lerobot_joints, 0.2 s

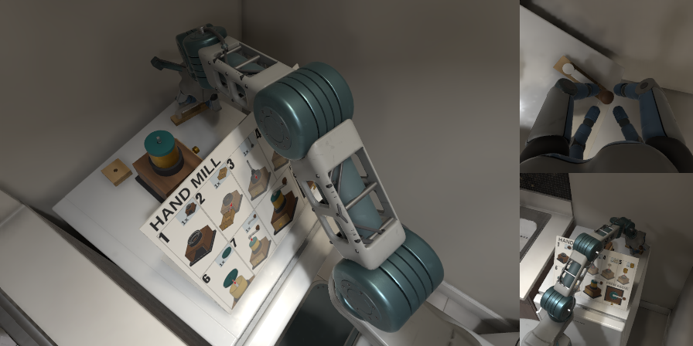R joints 11 5 46 70 13 38 81, 777 -256 66, 35 -28 -89, -33 -93 17, 42, tips 0 -30 158, 30 0 157, 0 30 157, -30 0 157. Torso joints 577. Base. Camera 335 161 696, 25 -42 -87, -82 -57 5
{"j1.pos": 11.2, "j2.pos": 4.7, "j3.pos": 46.5, "j4.pos": 69.7, "j5.pos": 12.9, "j6.pos": 38.1, "j7.pos": 81.1, "grip.pos": 26, "thumb_x.pos": 0.0, "thumb_y.pos": -30.2, "thumb_z.pos": 157.7, "index_x.pos": 30.5, "index_y.pos": 0.0, "index_z.pos": 157.5, "middle_x.pos": 0.0, "middle_y.pos": 30.4, "middle_z.pos": 157.4, "ring_x.pos": -30.1, "ring_y.pos": 0.0, "ring_z.pos": 157.1, "t1.pos": 576.6, "forward.pos": 0.0, "left.pos": 0.0, "turn_left.pos": 0.0}

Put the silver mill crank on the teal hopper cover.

{"j1.pos": 11.4, "j2.pos": 4.7, "j3.pos": 48.6, "j4.pos": 68.5, "j5.pos": 12.6, "j6.pos": 36.8, "j7.pos": 81.1, "grip.pos": 26, "thumb_x.pos": 0.0, "thumb_y.pos": -30.4, "thumb_z.pos": 157.9, "index_x.pos": 30.1, "index_y.pos": 0.0, "index_z.pos": 157.6, "middle_x.pos": 0.0, "middle_y.pos": 30.0, "middle_z.pos": 157.5, "ring_x.pos": -30.4, "ring_y.pos": 0.0, "ring_z.pos": 157.2, "t1.pos": 576.6, "forward.pos": 0.0, "left.pos": 0.0, "turn_left.pos": 0.0}
